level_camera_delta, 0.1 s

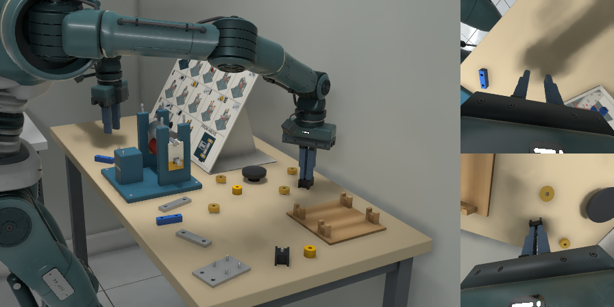R 181 543 1316, -1 100 0, -90 -1 43, 4. L -312 527 1589, 0 100 0, 38 1 93, 30. Base. Camera 576, 0 35 94, 100 -1 0

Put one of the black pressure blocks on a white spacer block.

R500498500500500500496 L500500500 B500500500
